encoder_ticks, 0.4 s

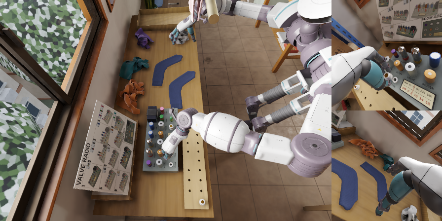R joints 87 58 -39 119 -123 92 -135, 709 -295 1051, 0 0 -100, 100 0 0, 119, tips 21 -14 152, 30 130 154, 6 130 155. L joints 133 54 -114 92 59 -76 94, 843 429 931, 0 0 -100, -66 -75 0, 16, tips 21 -39 153, 34 -75 154, 9 -77 154. Torso joints 398. Base. Camera 817 735 1867, 4 -51 -86, -100 4 -7
3040,2709,1605,3404,645,3098,509,119,21,-14,152,30,130,154,6,130,155,3558,2665,757,3100,2720,1182,3116,16,21,-39,153,34,-75,154,9,-77,154,398,0,0,2048

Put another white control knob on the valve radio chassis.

3039,2709,1606,3404,646,3097,508,119,21,-14,152,30,130,154,6,130,155,3549,2661,757,3096,2711,1190,3123,2,22,-49,150,33,-69,153,9,-71,152,398,0,0,2048
